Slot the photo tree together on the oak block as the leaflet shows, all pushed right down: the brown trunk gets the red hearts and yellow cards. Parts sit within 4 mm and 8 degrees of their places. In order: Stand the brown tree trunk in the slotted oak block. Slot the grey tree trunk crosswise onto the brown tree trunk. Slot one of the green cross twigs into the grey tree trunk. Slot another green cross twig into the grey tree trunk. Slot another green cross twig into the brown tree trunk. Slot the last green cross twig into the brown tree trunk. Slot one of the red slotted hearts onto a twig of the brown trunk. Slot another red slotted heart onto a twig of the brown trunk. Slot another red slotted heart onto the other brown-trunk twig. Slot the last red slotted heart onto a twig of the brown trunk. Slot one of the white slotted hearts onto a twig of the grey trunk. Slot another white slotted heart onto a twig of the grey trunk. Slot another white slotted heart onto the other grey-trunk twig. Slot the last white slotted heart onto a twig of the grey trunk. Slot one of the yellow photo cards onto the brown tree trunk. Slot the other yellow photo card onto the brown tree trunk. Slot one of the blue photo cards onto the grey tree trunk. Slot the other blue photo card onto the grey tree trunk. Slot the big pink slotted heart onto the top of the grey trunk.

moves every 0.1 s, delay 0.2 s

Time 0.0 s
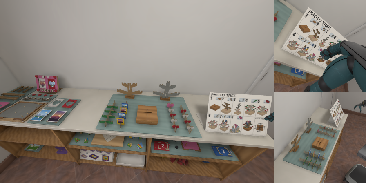C534 R635584311500600500547500588081t513490603i518589604m503590605e561554245 E528534

hold
R500497500
R500491500e500491500
R501482500e500482500
R501473501e501474501
R501467501e501473501
R500468501e501473501
R500471500e500473500
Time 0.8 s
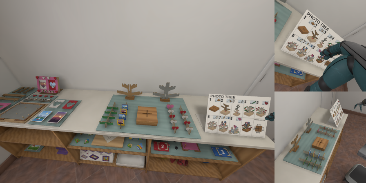C534 R634580310500600500547500588081t513490603i518589604m503590605e561549244 E528534

R501475500e500473500
R501477500e499473499
R501482500e499475499
hold
hold
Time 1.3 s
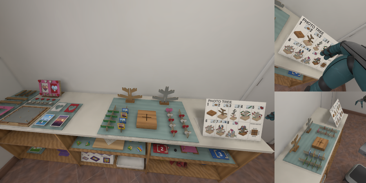C534 R632579311500600500547500588081t513490603i518589604m503590605e559550245 E528534

hold
hold
hold
hold
B503502503
B510508510
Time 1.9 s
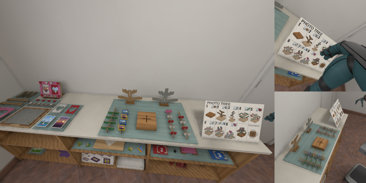C533 R634583311500600500547500588081t513490603i518589604m503590605e561553244 E528534

B519517519
B529526528
R499500504 B537533536
B543538543
B547543548
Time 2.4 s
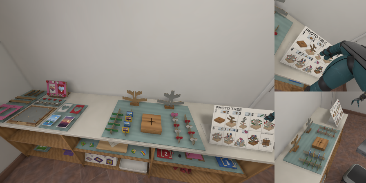C534 R630583315500600500545500589081t513490603i518589604m503590605e558553247 E528534

B551546551
B552548553
B552547553
B549545550
B546541546
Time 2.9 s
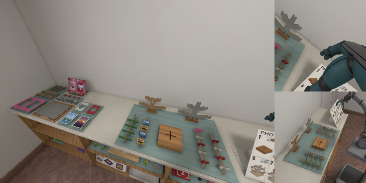C534 R632581323500600500544500590081t513490603i518589604m503590605e560551254 E528534

B540536540
B533529534
B525522525
B516514516
hold
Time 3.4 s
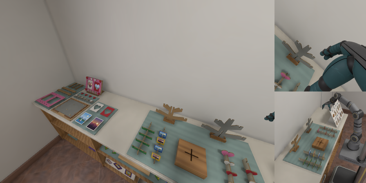C534 R629588315500600500545500589081t513490603i518589604m503590605e558558245 E528534

hold
hold
hold
hold
E497501
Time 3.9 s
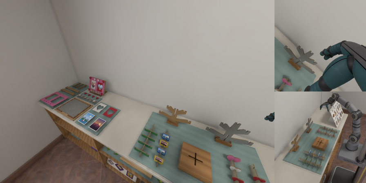C534 R633585310500600500547500588081t513490603i518589604m503590605e559555244 E528534

E480506
E451516
E415528
E384538
E365544
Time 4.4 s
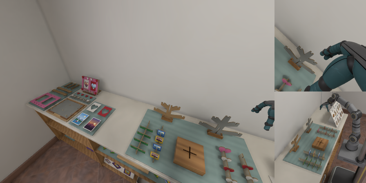C535 R627584318500600500542500591081t513490603i518589604m503590605e558554248 E520537

E362545
E375541
E403531
E441519
hold
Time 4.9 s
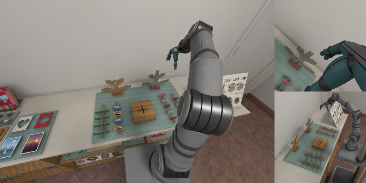C547 R549579381500600500480500598081t513490603i518589604m503590605e535549283 E483549

hold
hold
hold
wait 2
R494503500t500503501i500497501m500497500
R485508500t500509501i500491501m500491500
